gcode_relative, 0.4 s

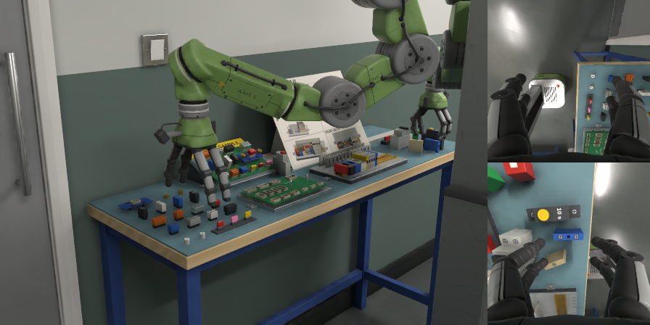R 356 -589 68, 0 0 -100, -100 2 0, 71, tips 18 -44 147, 18 43 147, -18 44 147, -18 -44 146. L 279 517 164, 0 0 -100, 100 -4 0, 126, tips 18 74 147, 18 -74 147, -18 -74 147, -18 74 147. Base. Camera -567 1185 545, 69 -66 -29, -69 -72 -1

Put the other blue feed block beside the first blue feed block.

T1 G91 G1 X0.0 Y-0.5 Z-23.9 A0.0 B-0.4 C-1.0 S71.3
